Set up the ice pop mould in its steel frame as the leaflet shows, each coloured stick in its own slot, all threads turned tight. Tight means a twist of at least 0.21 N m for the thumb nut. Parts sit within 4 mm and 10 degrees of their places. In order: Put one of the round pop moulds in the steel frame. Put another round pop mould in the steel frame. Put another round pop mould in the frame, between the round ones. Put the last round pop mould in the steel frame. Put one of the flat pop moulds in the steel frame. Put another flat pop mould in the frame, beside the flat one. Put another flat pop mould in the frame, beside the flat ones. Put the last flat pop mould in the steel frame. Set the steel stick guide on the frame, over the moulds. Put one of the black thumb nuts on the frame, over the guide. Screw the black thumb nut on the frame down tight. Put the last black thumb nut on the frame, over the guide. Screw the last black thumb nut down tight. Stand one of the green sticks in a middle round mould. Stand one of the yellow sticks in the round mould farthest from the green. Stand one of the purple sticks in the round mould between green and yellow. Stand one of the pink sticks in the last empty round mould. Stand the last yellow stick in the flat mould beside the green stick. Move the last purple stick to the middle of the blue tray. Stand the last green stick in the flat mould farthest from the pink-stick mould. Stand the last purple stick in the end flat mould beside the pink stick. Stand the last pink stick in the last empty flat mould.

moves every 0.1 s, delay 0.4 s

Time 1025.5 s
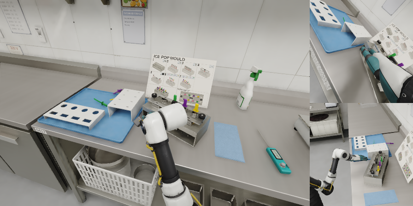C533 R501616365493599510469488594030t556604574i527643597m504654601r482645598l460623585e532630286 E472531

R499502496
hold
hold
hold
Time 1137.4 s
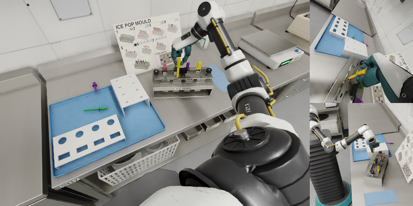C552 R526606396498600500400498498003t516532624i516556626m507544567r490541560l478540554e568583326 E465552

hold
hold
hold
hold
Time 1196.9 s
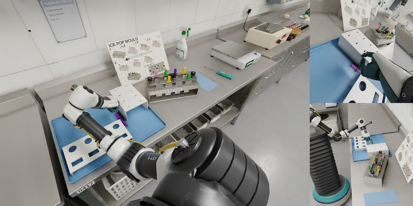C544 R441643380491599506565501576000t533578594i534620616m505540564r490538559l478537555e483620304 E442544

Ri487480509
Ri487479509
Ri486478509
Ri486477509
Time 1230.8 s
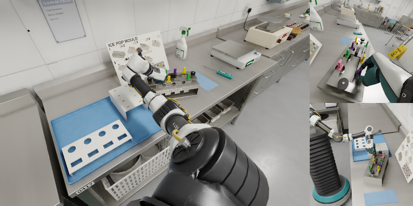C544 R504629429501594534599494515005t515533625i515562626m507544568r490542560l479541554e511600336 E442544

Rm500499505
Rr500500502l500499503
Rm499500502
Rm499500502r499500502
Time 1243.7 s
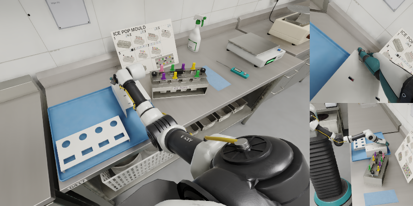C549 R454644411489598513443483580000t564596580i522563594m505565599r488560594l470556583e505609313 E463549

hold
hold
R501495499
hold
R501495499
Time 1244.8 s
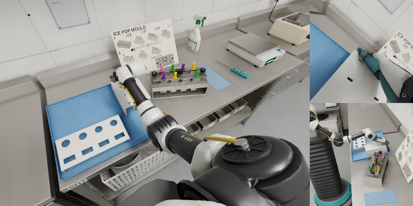C549 R455641411489598513443483580000t564596580i522563594m505565599r488560594l470556583e505609313 E463549

R504478491
R504480492
R503484494
R502487495
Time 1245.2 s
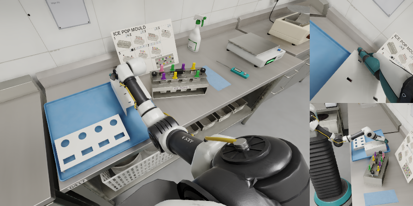C549 R456635409489598514443482580000t564596580i522563594m505565599r488560594l470556583e507610312 E463549

R501491496
hold
hold
hold
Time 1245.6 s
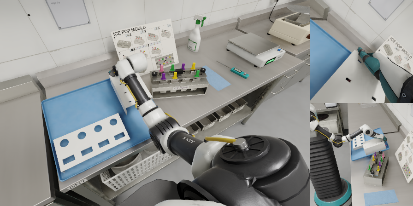C549 R457630407489598514443482580000t564596580i522563594m505565599r488560594l470556583e507611312 E463549

hold
R500496499501500498500
hold
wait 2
R501491496
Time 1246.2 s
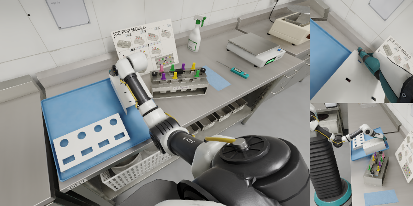C549 R457629406489599513443483580000t564596580i522563594m505565599r488560594l470556583e507611312 E463549

R502488494
R503487494
R503490495
R501492496
hold
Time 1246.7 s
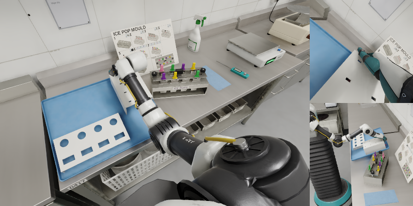C549 R457628406490599514443483580000t564596580i522563594m505565599r488560594l470556583e507611311 E463549

hold
hold
hold
hold
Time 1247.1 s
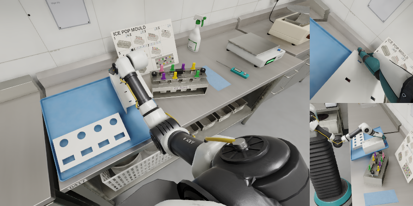C549 R458626405490599514443483580000t564596580i522563594m505565599r488560594l470556583e508611311 E463549

hold
hold
hold
R500497498
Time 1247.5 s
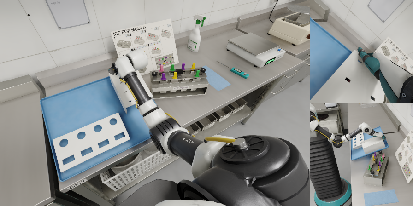C549 R458626405490599514443483580000t564596580i522563594m505565599r488560594l470556583e508611311 E463549

hold
hold
hold
R501493496
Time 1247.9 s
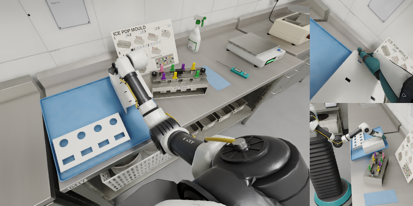C549 R458626405490599514443483580000t564596580i522563594m505565599r488560594l470556583e508611311 E463549

R501491495
R501491496
hold
R500495497
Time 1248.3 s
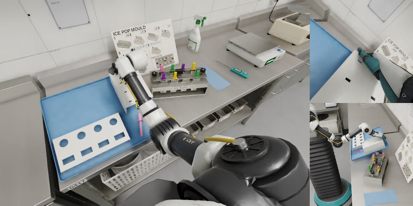C549 R458626405490599513443483580000t564596580i522563594m505565599r488560594l470556583e508611311 E463549

hold
R500496498
hold
hold
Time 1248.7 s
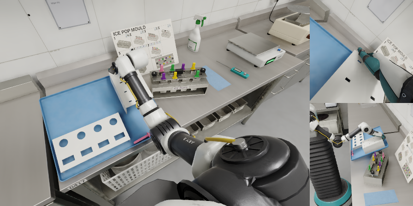C549 R458624404490599514443483580000t564596580i522563594m505565599r488560594l470556583e508611311 E463549

R498502501
R496508504
R495515507
R494520509
R493523509502500499500
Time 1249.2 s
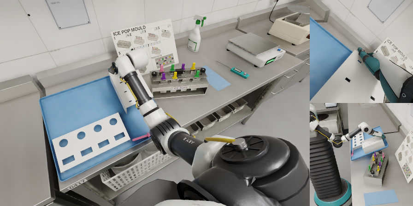C549 R458625404490599513443483580000t564596580i522563594m505565599r488560594l470556583e508611311 E463549

R493523509
R494522507
R495521506
R496519505
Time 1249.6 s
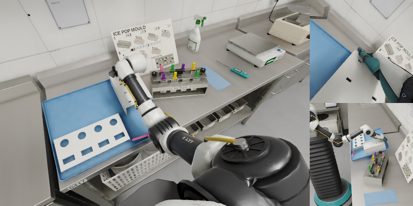C549 R456634408490599513443483580000t564596580i522563594m505565599r488560594l470556583e506610312 E463549

R497518504
R497515502
R498511501
R498507500
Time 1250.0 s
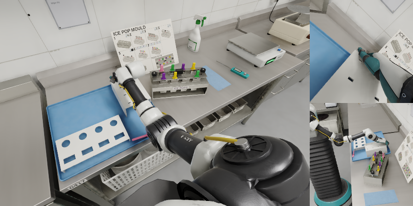C549 R454645412490599514443483580000t564596580i522563594m505565599r488560594l470556583e504608313 E463549

R499505500
R499501499
R500500498
hold
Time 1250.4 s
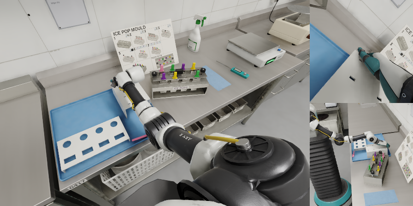C549 R453652413490599514443483580000t564596580i522563594m505565599r488560594l470555583e503607314 E463549

R500500498
hold
R500500498
hold
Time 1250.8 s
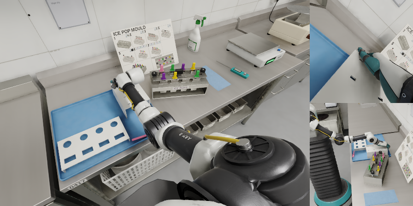C549 R453653414490598515443482580000t564597579i522563594m505565599r488560594l470555582e503606315 E463549

hold
R497502503500500500500i500501501m500501501r500501501l500501500
R495501508i500507506m500508506r500507506l500504503
R496494509i500513510m500514510r499513508l499509508
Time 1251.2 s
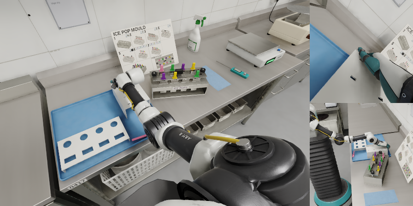C549 R453653414489598515443482580000t564597579i522563594m505565599r488560594l470555582e503606315 E463549

R497487507i500512507m500516510r499516510l499510506
R499477503500500499500i501511505m500512506r499512506l499508504
R500471500l499505502
R500467498
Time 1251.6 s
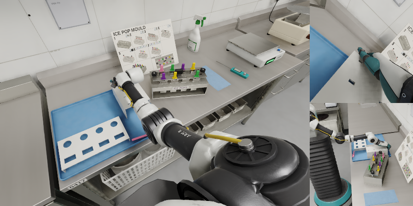C549 R451653417489598514443482580000t564596580i522570600m505572605r488567599l470560586e501602318 E463549

R500466498i500501500
R500468498
R499472499
R499482499
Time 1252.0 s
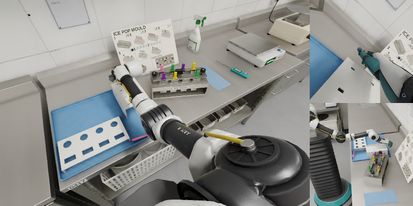C549 R451643418490598514443483580000t564596580i523580605m505584611r487578605l468568591e501601319 E463549

hold
hold
hold
hold
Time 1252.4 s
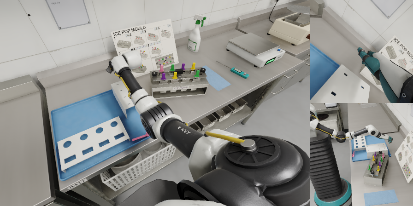C549 R451632418490598514443483580000t564596580i523580605m505584611r487579605l468568591e500600319 E463549

Ri500503502
R500498498t498502498i501517508m500510505r500503503l500501501
Rt495505497i502537508m500532509r499520509l499509506
Rt493507496i503549496m500553501r498541508l497527509
Ri502538489m500551489r496554493l494542500
Rt495503498i501521487m500532485r497543484l494541488
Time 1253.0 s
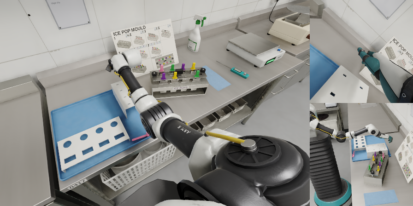C549 R451632418490598514443483580000t564596580i523586609m505586613r487579606l468569591e500600319 E463549

Rt497502498i500509492m500513490r498521486l496522490
Rt499501500i500503497m500503497
Rt500495506i501494506m500480512r501491507l500498502
Rt496488513i502484514m500424516r503451521l502481512
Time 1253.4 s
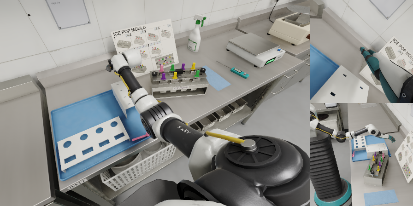C549 R451632418490599514443483580024t557603576i526637603m505646609r483637606l462611594e500600319 E463549

Rt487482516i503479516m501396479r506407500l511438508
Rt475482514i502478514m501420445r507410452l517423475
Rt477489507i501486508m501467446r505448442l512445455
Rm500496474r502489463l508482459
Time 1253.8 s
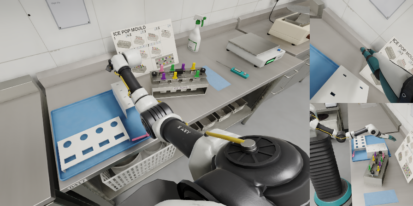C549 R451632418490598514443483580014t557597582i527633607m504620622r484626612l461613594e500600319 E463549

Rt494493495i499496501m500501493l503499485
Rt502494497m500501497r500501495l501501495
R503497493499498500500t501498499r500501495l500501497
R508496484497495500500t500498500
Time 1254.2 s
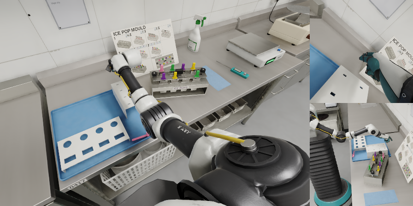C549 R451632418490598514443483580000t531585597i529612621m505540567r490536564l477537560e500600319 E463549

R514494471494492500500
R520491459491489500500
R523490451489487500500
R524490449488486500500
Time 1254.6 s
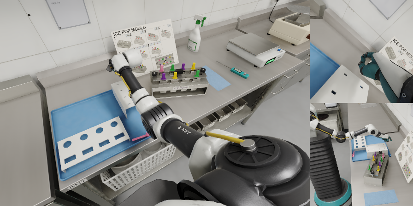C549 R453632415489599512440484578000t533580594i528609621m505541564r490537559l478538555e503602318 E463549

R524491449488485500500
R524492449487485499500
R524496448487485499500
R524501449487485500500
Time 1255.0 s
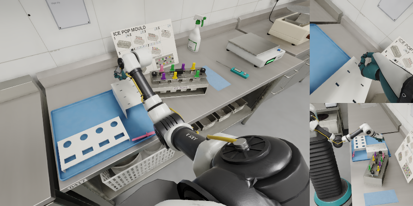C549 R461629396489599497427494569000t533578594i528609621m505541564r490537558l478538554e515611315 E463549

R524508450487485500500
R524513450488486500500
R523516450488486500500
R522518450488486500500
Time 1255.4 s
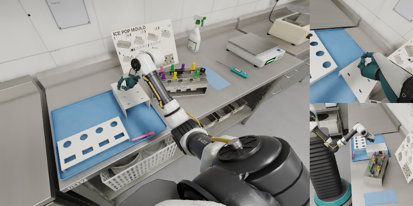C549 R471628375492597478415504552000t533578594i528609621m505541564r490537558l478538554e531615312 E463549

R521518451488486500500
R522518451488486499500
R519519457490488500500
R514521468492492500500
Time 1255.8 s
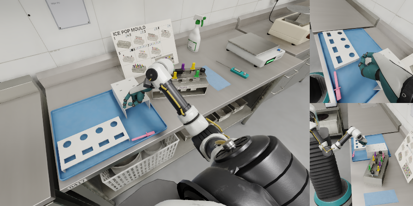C549 R481634354498593462406511532000t533578594i528609621m505541564r490537558l478538554e548617306 E463549

R508523479495495500500
R503523490
R499517497499499500500
R499508499
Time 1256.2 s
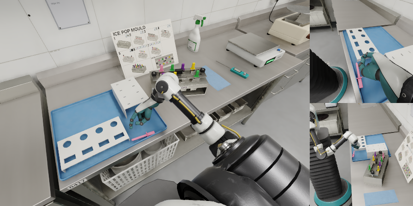C549 R489643337506587450402515514000t533578594i528609621m505541564r490537558l478538554e560617300 E463549

hold
hold
hold
hold
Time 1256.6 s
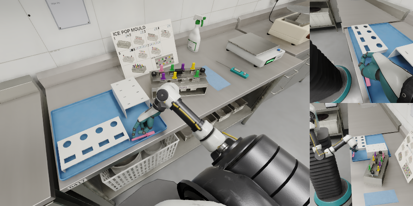C549 R490650334507585448402515512000t533578594i528609621m505541564r490537558l478538554e559620296 E463549

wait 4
R498499500
hold
hold
hold
R500503497
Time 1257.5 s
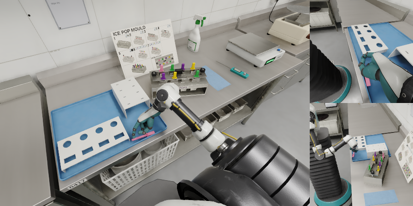C549 R490650334507585448402515512000t533578594i528609621m505541564r490537558l478538554e558620296 E463549

R501507495
R501509495
R501508496
R500508498
R500508499
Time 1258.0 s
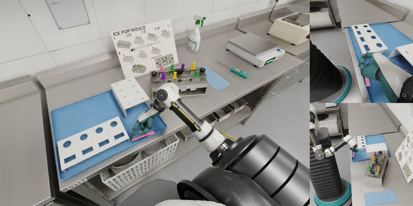C549 R490651334507585448402515512000t533578594i528609621m505541564r490537558l478538554e558620295 E463549

R499507499
R499505499
R499503499
R499500500
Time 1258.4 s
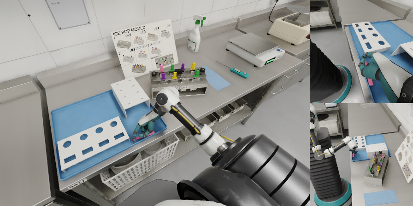C549 R490655333507585448402515512000t533578594i528609621m505541564r490537558l478538554e558621293 E463549

R498499505
R496498510
R495499512
R494499512
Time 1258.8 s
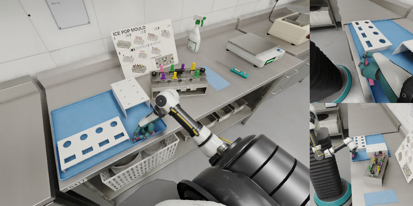C549 R490658332507585448402515512000t533578594i528609621m505541564r490537558l478538554e557622292 E463549

R495499513
R495498513
R496498513
R497499513
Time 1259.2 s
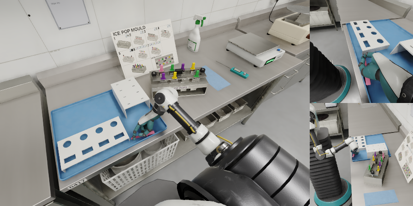C549 R489658337507585448402515512000t533578594i528609621m505541564r490537558l478538554e553622295 E463549

R497499514
R497499513i500499501
R498499512
R498499510i500500501
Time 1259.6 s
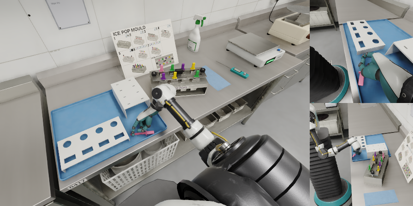C549 R488658342507585448402515512000t533578594i529609621m505541564r490537558l478538554e548621299 E463549

R499499506i500501500
R499498501
R500493498i499501499
R502488495
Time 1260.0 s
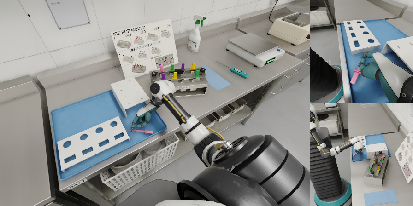C549 R487658348507585448402515512000t533578594i529609622m505541564r490537558l478538554e545620303 E463549

R507485493
R513485491
R519489491
R523493490
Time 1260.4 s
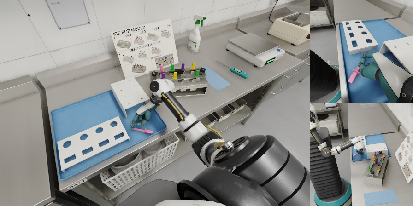C549 R487656349507585448402515512000t533578594i529610621m505541564r490537558l478538554e546619303 E463549

R524496489
R523498489
R522499489
R518498491
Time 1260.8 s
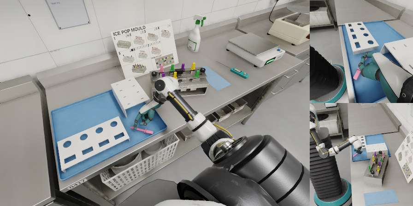C549 R493652346507585449402515512000t533578594i529610621m505541564r490537558l478538554e558616303 E463549

R510498494
hold
hold
hold
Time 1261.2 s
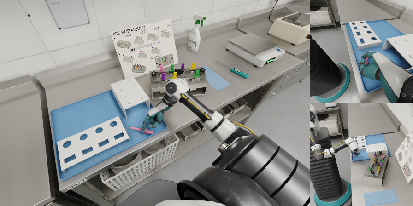C549 R503651341507585449402515512000t533578594i529610621m505541564r490537558l478538554e572609301 E463549

R499499500
hold
hold
R499504500
